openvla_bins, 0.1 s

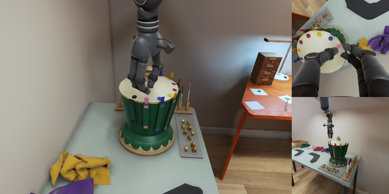R 5 -40 635, 0 82 58, -64 44 -63, 10, tips 0 -17 176, 15 16 178, -15 15 178. Base. Camera 619, 3 -85 -52

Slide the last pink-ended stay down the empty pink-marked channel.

139 118 138 127 117 120 22 128 128 128 128 128 128 128 129 128 128 128 128
